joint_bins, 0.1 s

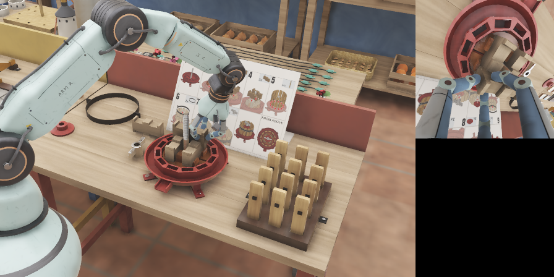R joints 31 43 79 21 63 -132, 499 -235 137, 1 30 -96, 1 96 30, 26, tips 0 -17 145, 20 10 147, -20 10 147. Torso joints 291. Base. Camera -554 -740 946, 74 35 -58, 43 -90 2

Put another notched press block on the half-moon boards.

128 127 128 128 129 128 54 128 126 128 129 129 128 127 129 128 128 128 128 128
